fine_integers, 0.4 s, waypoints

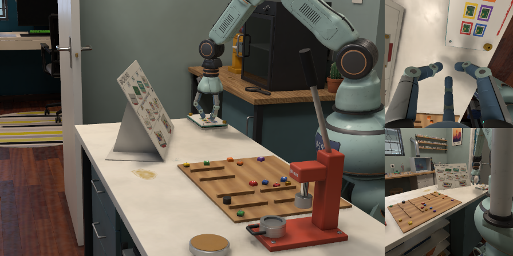R 346 -371 72, 0 0 -100, -93 38 0, 28, tips 0 -22 147, 19 11 147, -19 11 146. Base. Camera 1094 1587 590, -32 -91 -26, -95 32 2
34610,-37130,7242,17532,-26056,31,2808,0,-2238,14655,1886,1081,14672,-1932,1054,14630,0,0,0

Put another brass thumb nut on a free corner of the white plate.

34234,-22478,7309,22466,-21881,-130,2863,0,-2262,14698,1881,1107,14673,-1939,1064,14626,0,3,0
